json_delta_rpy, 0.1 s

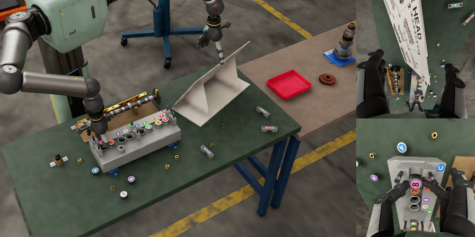R 475 -204 125, 0 1 -100, -99 16 0, 24, tips 0 -22 144, 23 78 145, 0 20 146, -23 77 145. L 564 391 322, 1 0 -100, 97 -24 1, 126, tips 0 76 145, 23 -74 147, 0 -74 147, -23 -74 147. Base. Camera 1505 -796 1438, -49 50 -72, 72 70 0

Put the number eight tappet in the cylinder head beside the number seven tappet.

{"right": {"position": {"x": 0.6, "y": 0.3, "z": -3.1}, "rotation": {"roll": 0.0, "pitch": 0.1, "yaw": 0.5}, "grip": 0.07}}
